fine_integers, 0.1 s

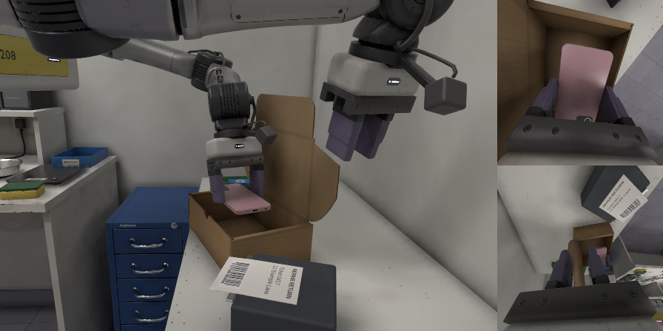R 699 -236 1015, -15 23 -96, -83 -55 0, 28. L 534 -75 885, 16 -25 -96, -84 -54 0, 68. Base. Camera 621 -644 1084, -12 96 -24, 99 13 3
69938,-23576,101500,-26319,14069,3653,2802,53431,-7540,88549,26137,-14215,3968,6772,0,0,0

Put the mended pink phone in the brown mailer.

69912,-23555,101480,-26313,14068,3658,2802,54256,-7895,88248,26187,-14149,3986,5700,5,-7,1
